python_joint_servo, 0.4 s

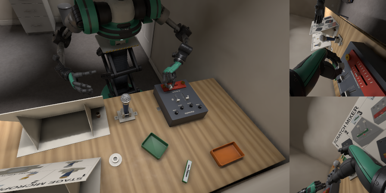R joints -37 26 32 127 141 -32 -4, 393 -299 212, 45 88 16, 89 -46 0, 96, tips 15 -12 123, 21 106 124, 4 106 125, -13 107 122, -28 104 102. L joints 46 50 -41 112 78 -56 -71, 528 106 128, 58 -10 -81, 17 99 0, 11, tips 14 -33 124, 24 -60 126, 6 -59 125, -10 -41 57, -21 -41 52. Torso joints 219. Base. Camera 983 -368 744, -54 36 -76, 48 88 8
right.servo_j([-0.642, 0.455, 0.560, 2.222, 2.469, -0.562, -0.062])
right.gripper.move(0.096)
right.move_thumb(0.015, -0.012, 0.123)
right.move_index(0.021, 0.106, 0.124)
right.move_middle(0.004, 0.106, 0.125)
right.move_ring(-0.013, 0.107, 0.122)
right.move_little(-0.028, 0.104, 0.102)
left.servo_j([0.810, 0.872, -0.720, 1.946, 1.366, -0.985, -1.243])
left.gripper.move(0.011)
left.move_thumb(0.014, -0.033, 0.124)
left.move_index(0.024, -0.060, 0.126)
left.move_middle(0.006, -0.059, 0.125)
left.move_ring(-0.010, -0.041, 0.057)
left.move_little(-0.021, -0.041, 0.052)
torso.move(0.219)
base.move(0.000, 0.000, 0.000)

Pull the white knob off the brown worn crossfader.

right.servo_j([-0.643, 0.455, 0.560, 2.223, 2.468, -0.562, -0.063])
left.servo_j([0.883, 0.701, -0.803, 1.835, 1.244, -0.992, -1.193])
left.gripper.move(0.000)
left.move_thumb(0.017, -0.053, 0.117)
left.move_index(0.021, -0.047, 0.121)
left.move_middle(0.005, -0.051, 0.121)
left.move_ring(-0.010, -0.043, 0.056)
left.move_little(-0.021, -0.041, 0.051)
